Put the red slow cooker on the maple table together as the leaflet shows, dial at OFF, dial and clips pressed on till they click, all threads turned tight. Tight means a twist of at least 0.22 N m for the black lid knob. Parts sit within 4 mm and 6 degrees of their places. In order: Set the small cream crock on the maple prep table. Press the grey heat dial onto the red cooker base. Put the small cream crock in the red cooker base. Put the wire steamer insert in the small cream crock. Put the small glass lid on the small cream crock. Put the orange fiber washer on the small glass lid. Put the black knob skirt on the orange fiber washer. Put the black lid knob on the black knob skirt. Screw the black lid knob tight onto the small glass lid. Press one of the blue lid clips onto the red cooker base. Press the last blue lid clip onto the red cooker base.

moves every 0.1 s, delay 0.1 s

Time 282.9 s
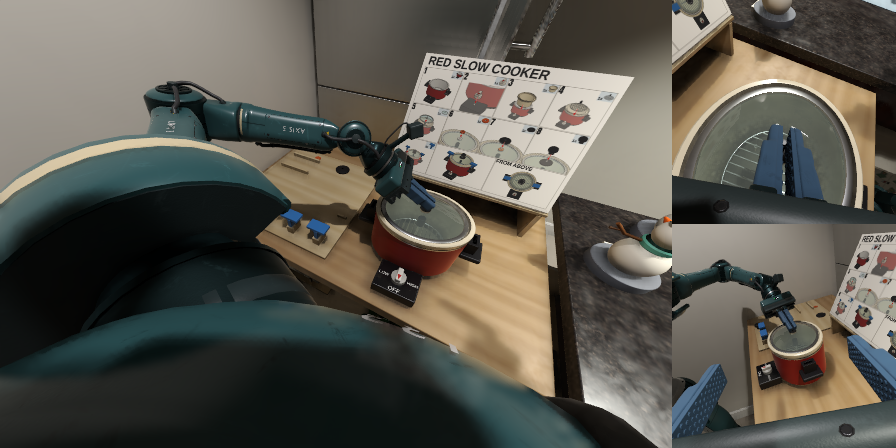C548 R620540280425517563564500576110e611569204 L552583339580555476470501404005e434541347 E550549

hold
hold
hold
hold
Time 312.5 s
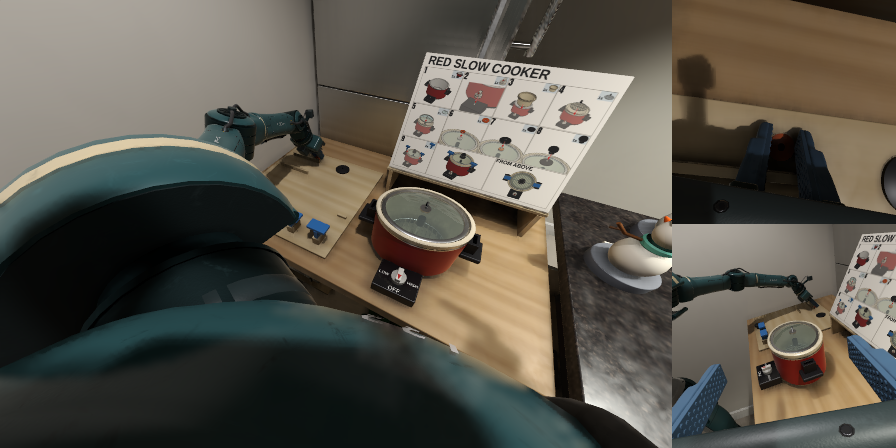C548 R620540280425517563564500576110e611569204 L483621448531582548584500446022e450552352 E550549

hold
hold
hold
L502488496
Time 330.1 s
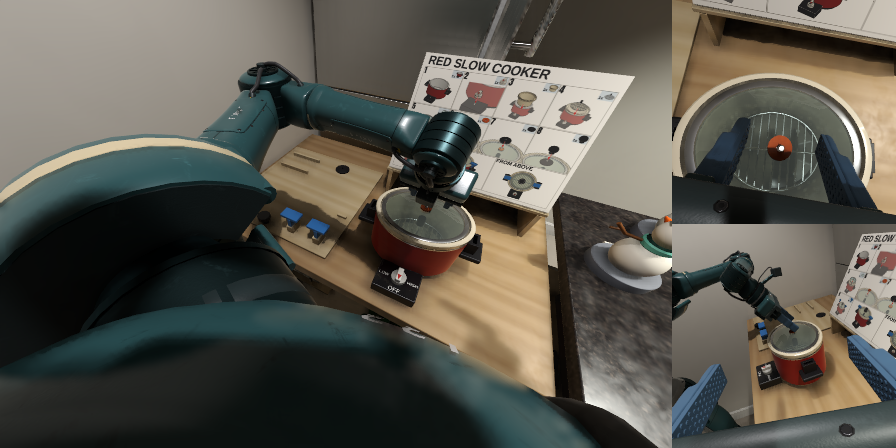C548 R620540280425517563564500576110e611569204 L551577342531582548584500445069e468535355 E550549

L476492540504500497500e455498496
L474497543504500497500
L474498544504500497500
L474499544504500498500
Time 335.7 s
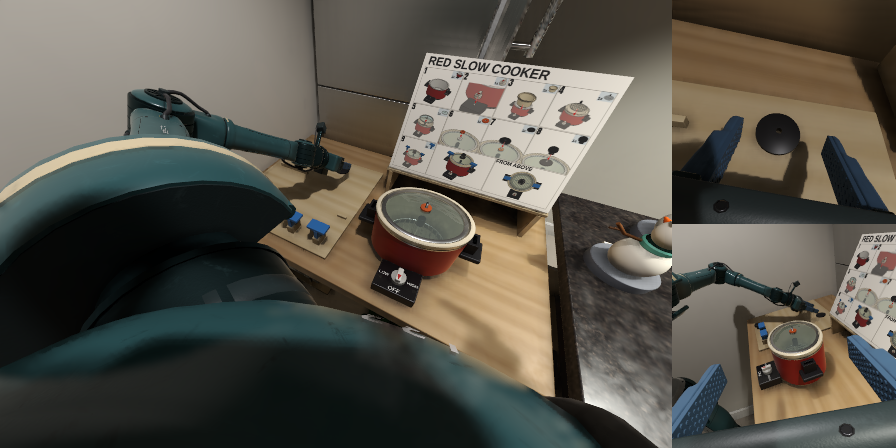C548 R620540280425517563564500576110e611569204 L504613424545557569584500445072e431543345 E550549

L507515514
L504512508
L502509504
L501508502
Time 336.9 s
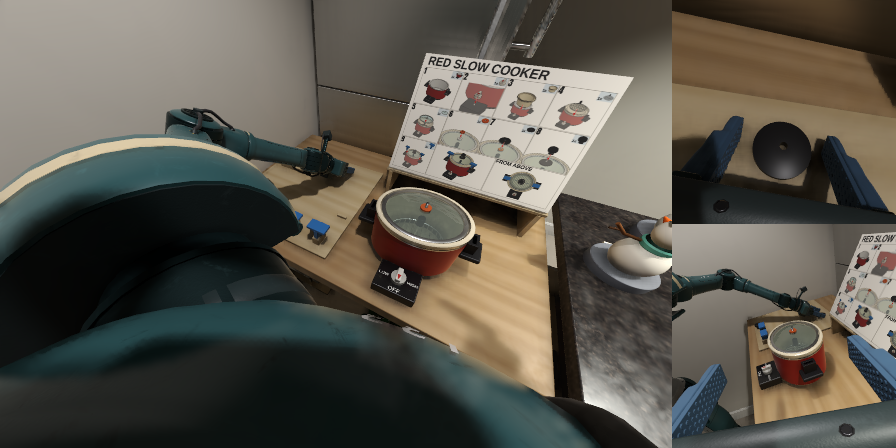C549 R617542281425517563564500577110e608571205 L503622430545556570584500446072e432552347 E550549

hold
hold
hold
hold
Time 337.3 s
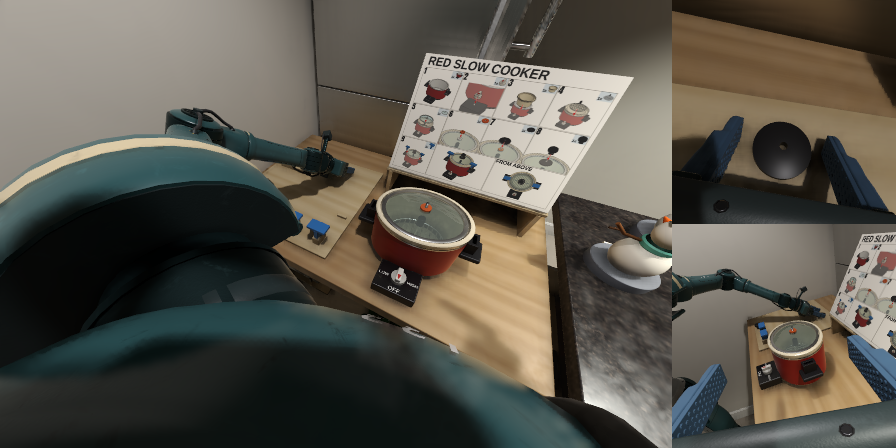C549 R617542281425517563564500577110e608571205 L503622430545556570584500446072e432552347 E550549

hold
hold
hold
hold
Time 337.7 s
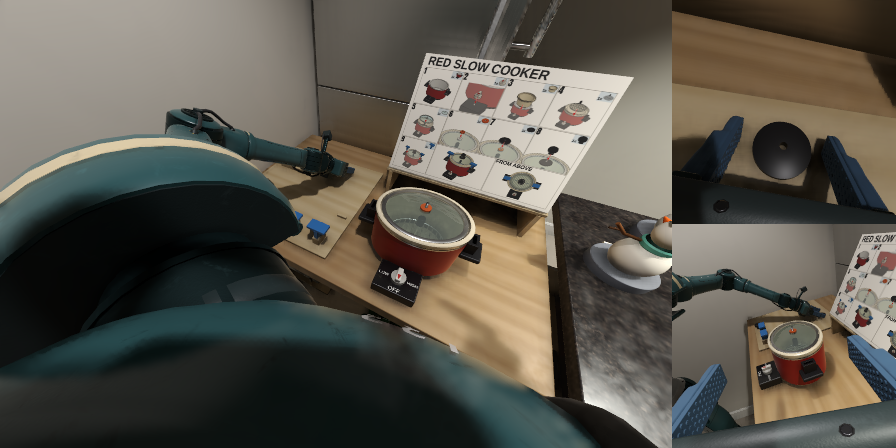C549 R617542281425517563564500577110e608571205 L503622430545556570584500446072e432552347 E550549

hold
hold
hold
hold
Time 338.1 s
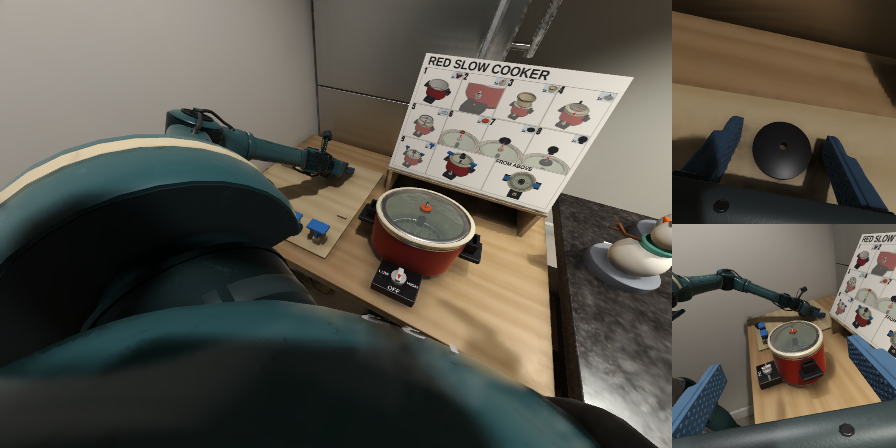C549 R617542281425517563564500577110e608571205 L503622430545556570584500446072e432552347 E550549

hold
hold
hold
hold
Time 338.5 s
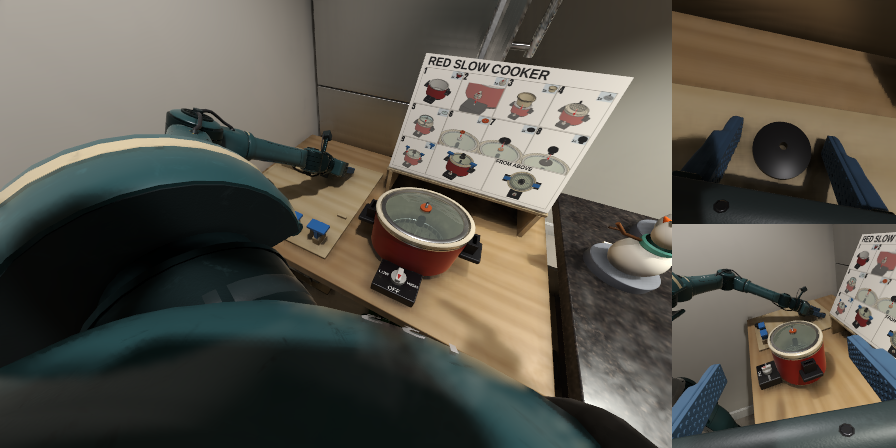C549 R617542281425517563564500577110e608571205 L503622430545556570584500446072e432552347 E550549

hold
hold
hold
hold
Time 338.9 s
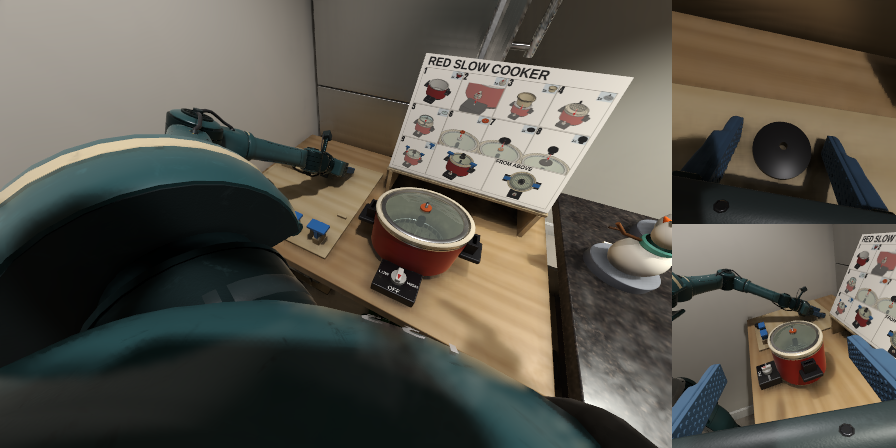C549 R617542281425517563564500577110e608571205 L503622430545556570584500446072e432552347 E550549

hold
hold
hold
hold
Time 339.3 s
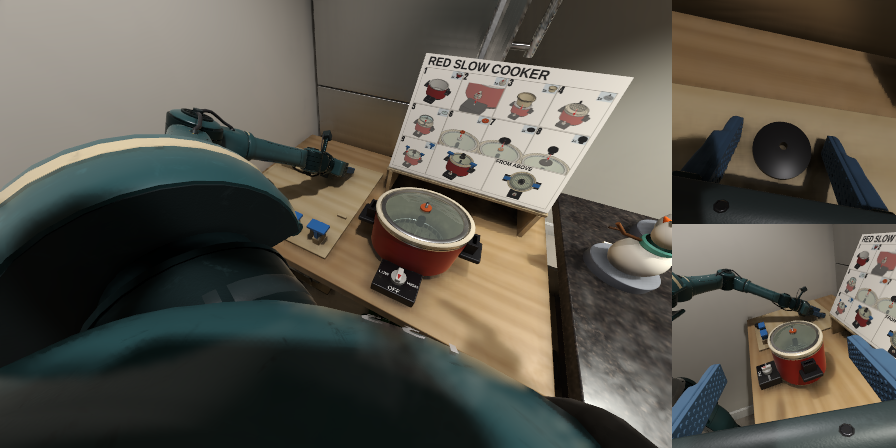C549 R617542281425517563564500577110e608571205 L503622430545556570584500446072e432552347 E550549

hold
hold
hold
hold
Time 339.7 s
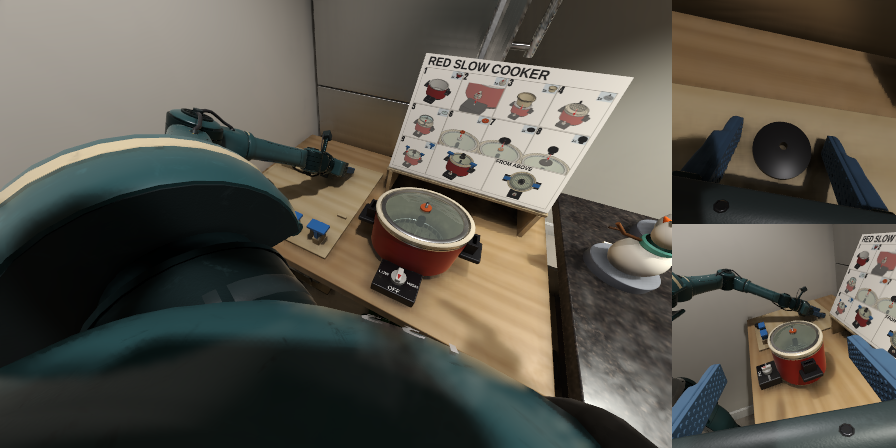C549 R617542281425517563564500577110e608571205 L503622430545556570584500446072e432552347 E550549

hold
hold
L500502499
L499501499499500500466
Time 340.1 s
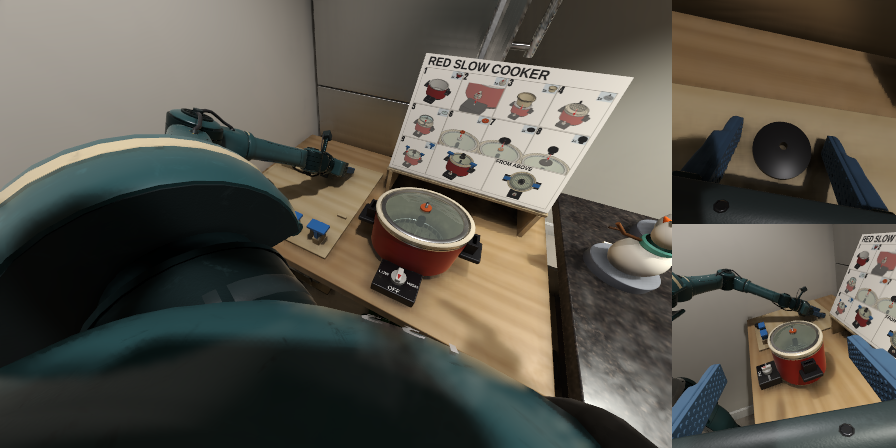C549 R617542281425517563564500577110e608571205 L503622430545556569584500446072e432552347 E550549

L499501499
hold
hold
hold
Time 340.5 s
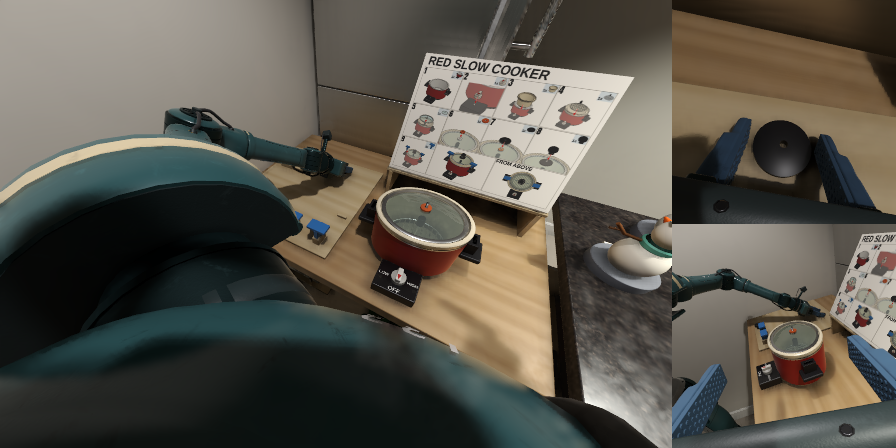C548 R620541280425517563564500576110e611569204 L506620429545557569584500446051e435550347 E550549

hold
hold
hold
hold
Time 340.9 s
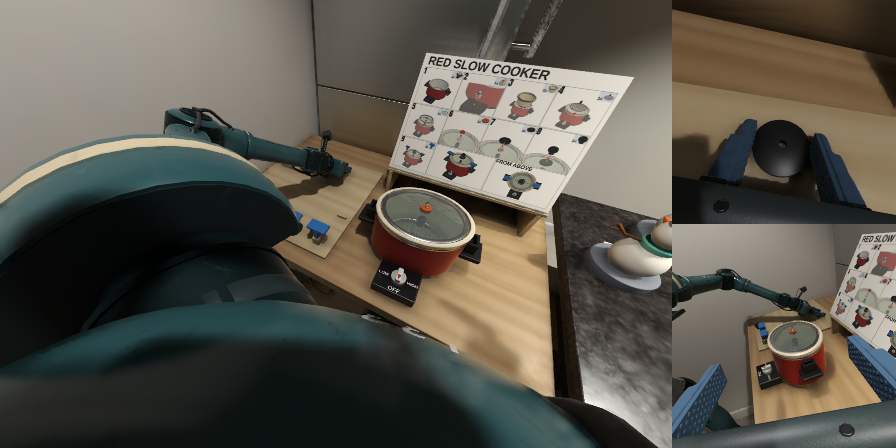C548 R620541280425517563564500576110e611569204 L506620429545557569584500446049e435550347 E550549

hold
hold
hold
hold
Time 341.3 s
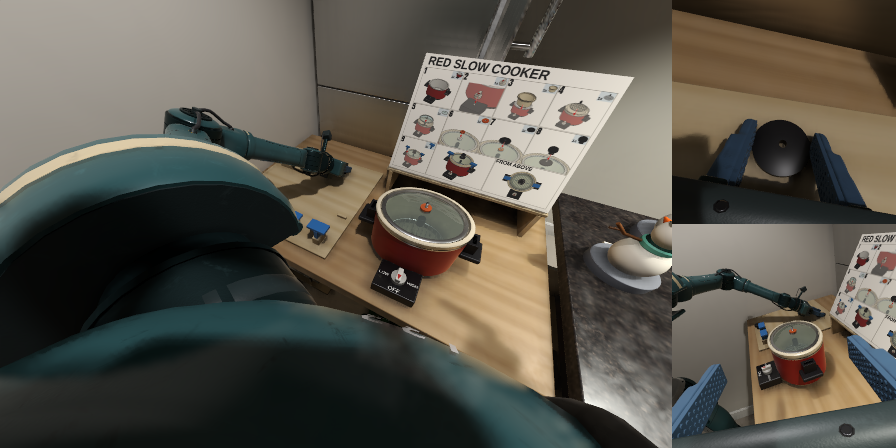C548 R620541280425517563564500576110e611569204 L506620429545557569584500446049e435550347 E550549

hold
hold
hold
hold
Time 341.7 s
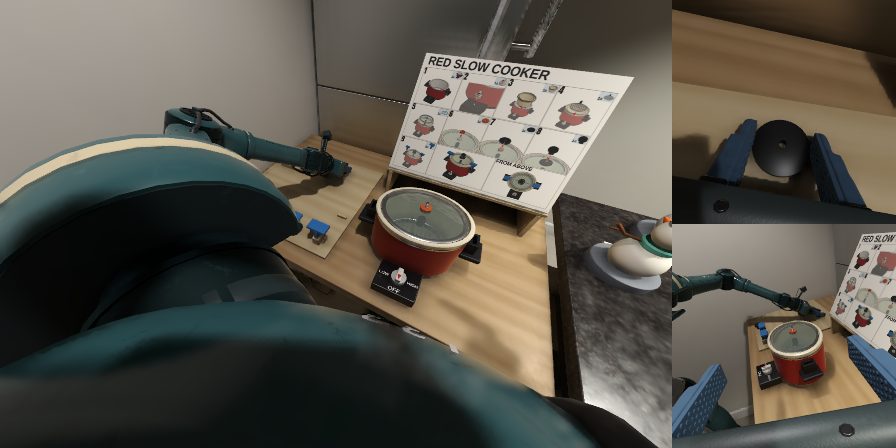C548 R620541280425517563564500576110e611569204 L506620429545557569584500446049e435550347 E550549

hold
hold
hold
hold
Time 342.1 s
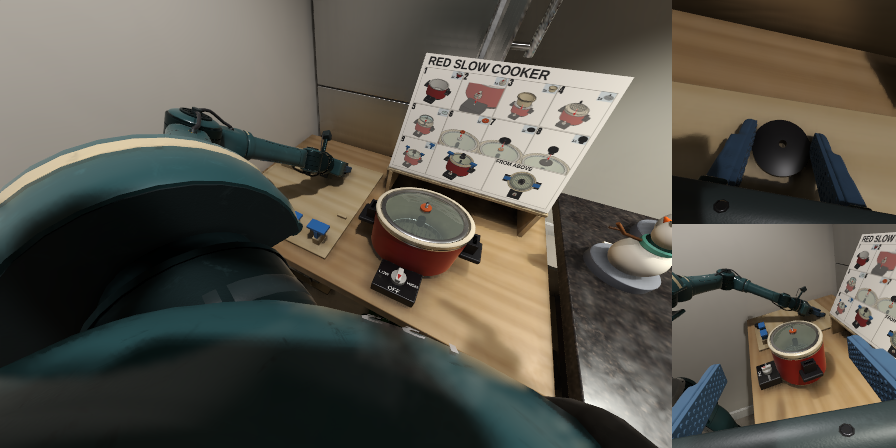C548 R620541280425517563564500576110e611569204 L506620429545557569584500446049e435550347 E550549

hold
hold
hold
hold
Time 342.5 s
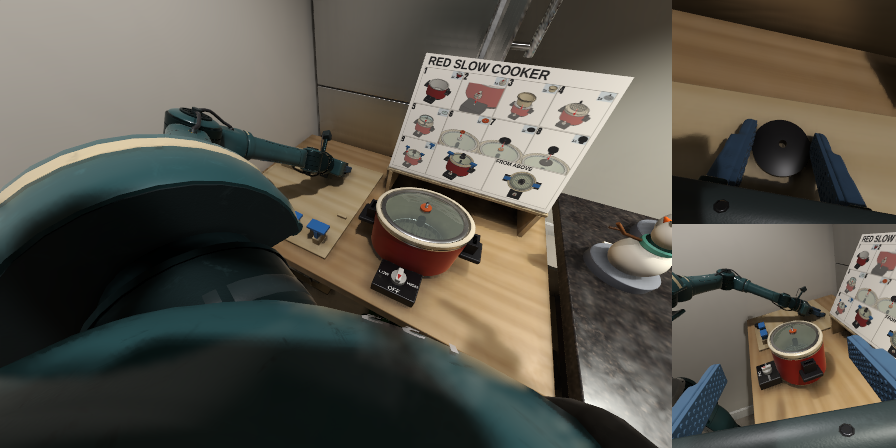C548 R620541280425517563564500576110e611569204 L506620429545557569584500446049e435550347 E550549

hold
hold
hold
L500499499e498502499
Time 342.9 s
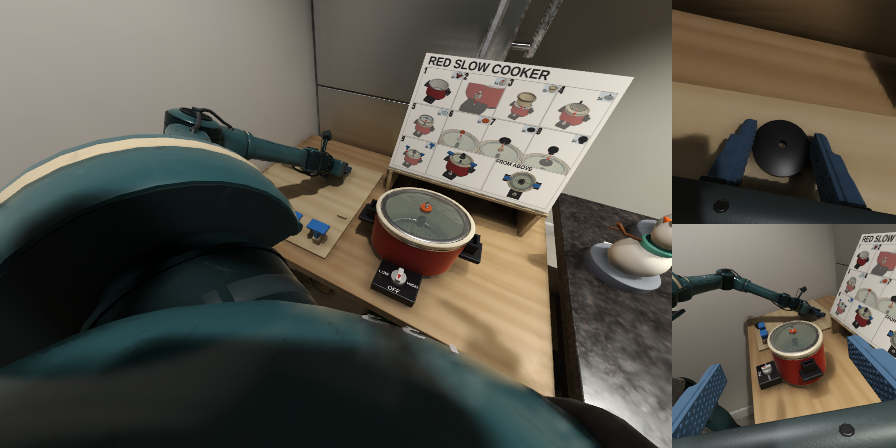C548 R620541280425517563564500576110e611569204 L506620429545557569584500446049e435550347 E550549

L502488496500501500500e493497497
L504474491500504500500e488489496
L507464481500509500500
L512461470500513500500
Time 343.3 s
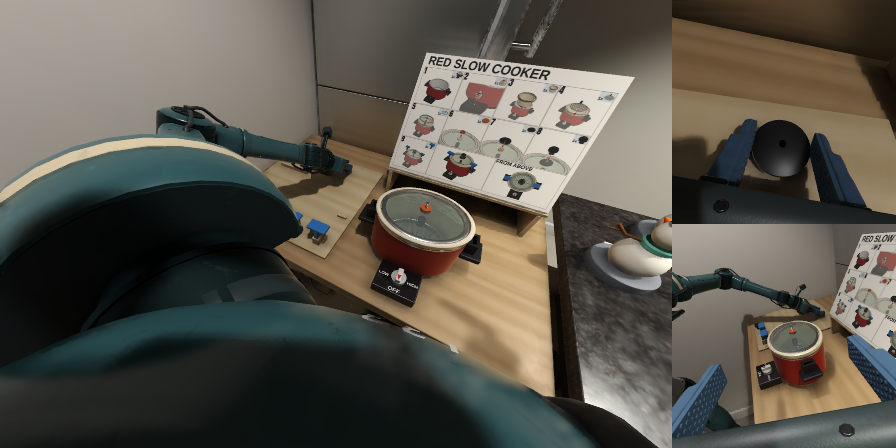C548 R620541280425517563564500577110e611569204 L508613425548557567581500442049e430546344 E550549

L513462465500515500500
L514462463500515500500
L514461463500515500500
L514462463500516500500
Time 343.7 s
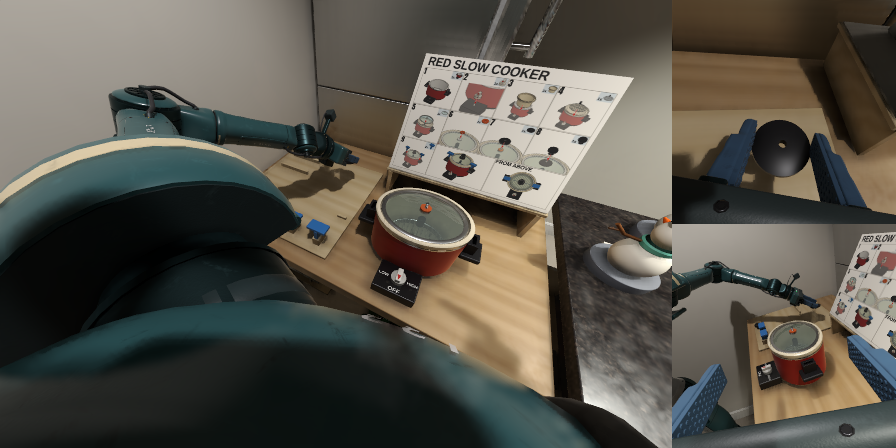C549 R615544277426517565566500575110e605573201 L511600409562557554566500425049e417542339 E550549

L515465461500516500500
L515468458500516499500
L516472454499517499500
L517479452499517500500e492499494
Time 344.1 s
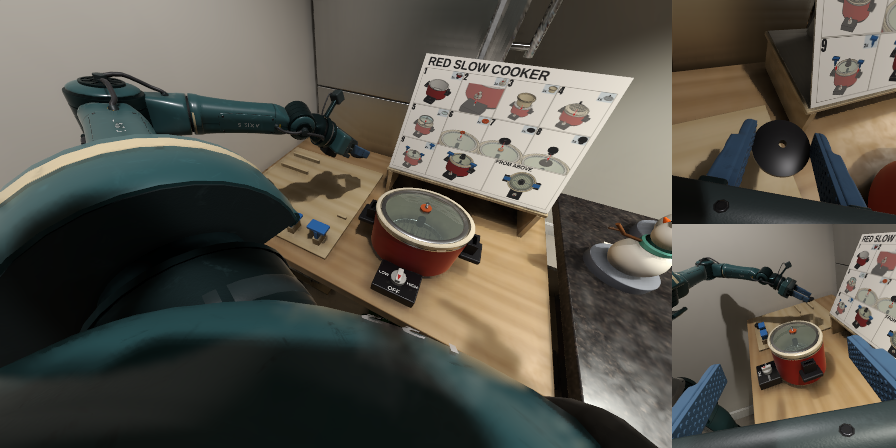C549 R615544277426517565566500575110e605573201 L517585391573557538546500411049e412537335 E550549

L518487450500516500500
L518493447500516500500
L518497446500516500500
L517499447500515500500
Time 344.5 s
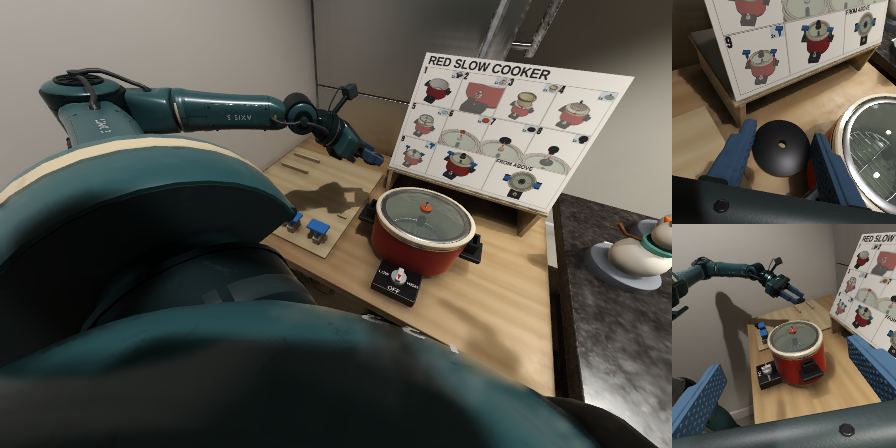C548 R620540280425517563564500577110e611569204 L527576370579557521525500403049e414534333 E550549

L517500447499515500500
L516500448499515500500
L515500453500514500500
L512500460500512500500
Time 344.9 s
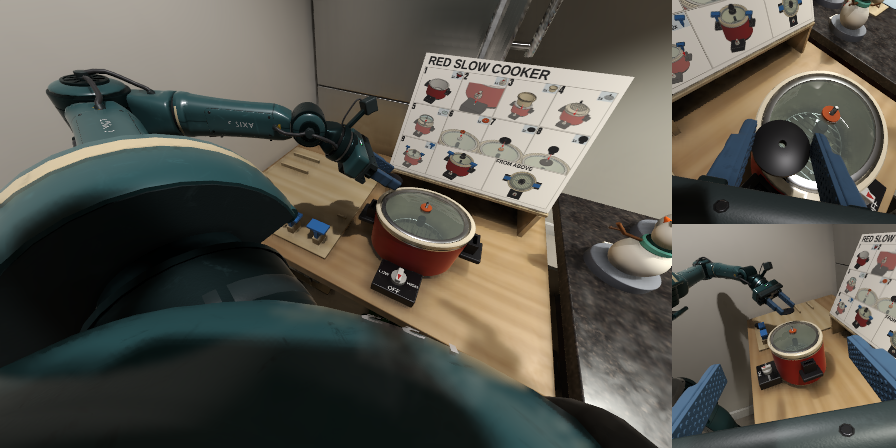C548 R620540280425517563564500577110e611569204 L535576348582557503503500400049e416535335 E550549

L507500477
hold
L500500499
L500500500
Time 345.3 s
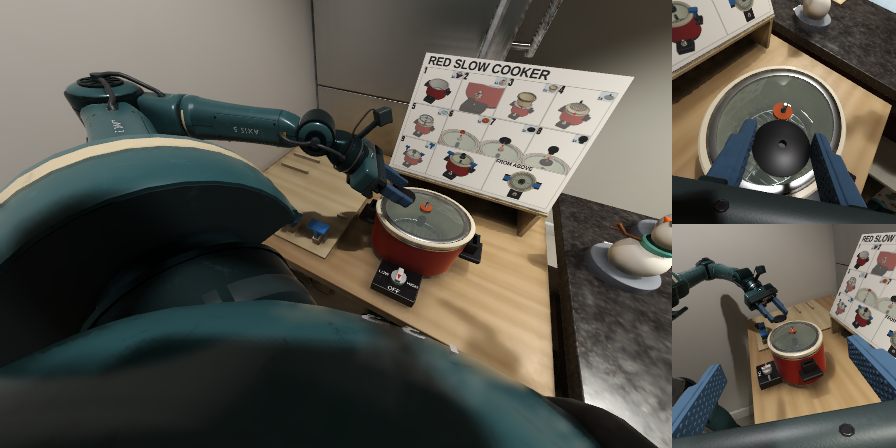C548 R620540280425517563564500577110e611569204 L537576340582557496495500400049e418535337 E550549

L500500500500501500500
hold
hold
hold
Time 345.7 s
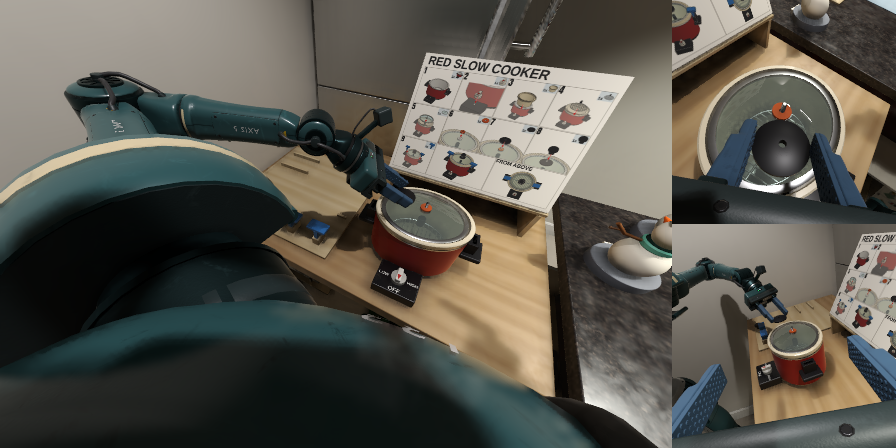C548 R620540280425517563564500576110e611569204 L537576340582557496494500400049e418535337 E550549

hold
hold
hold
hold
